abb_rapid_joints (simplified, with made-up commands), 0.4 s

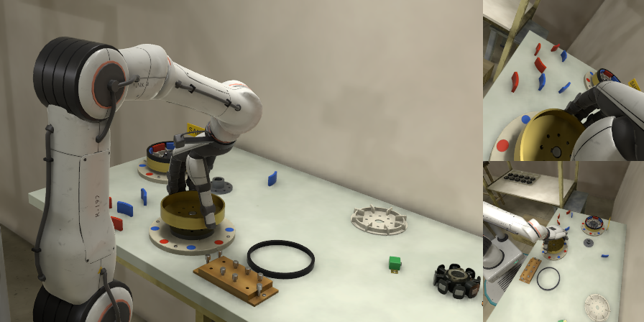R joints -32 -3 117 23 65 -103, 374 348 920, 1 -1 -100, -11 99 -1, 135, tips 21 -14 176, 30 142 177, 6 142 178, -17 135 173, -40 136 152. Torso joints 371. Base. Camera -106 -846 1544, 41 83 -37, 90 -43 4
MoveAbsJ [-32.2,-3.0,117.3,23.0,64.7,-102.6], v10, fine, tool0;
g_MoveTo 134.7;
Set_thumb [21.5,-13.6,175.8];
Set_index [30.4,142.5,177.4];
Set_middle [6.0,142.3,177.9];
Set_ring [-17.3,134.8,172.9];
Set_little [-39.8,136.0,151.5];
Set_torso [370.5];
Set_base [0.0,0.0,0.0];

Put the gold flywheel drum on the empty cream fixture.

MoveAbsJ [-32.2,-2.6,118.1,23.9,63.6,-103.2], v30, fine, tool0;
g_MoveTo 119.9;
Set_thumb [21.5,38.2,180.8];
Set_index [29.1,110.5,180.5];
Set_middle [6.5,124.5,178.2];
Set_ring [-17.3,130.8,173.0];
Set_little [-39.8,136.1,151.9];
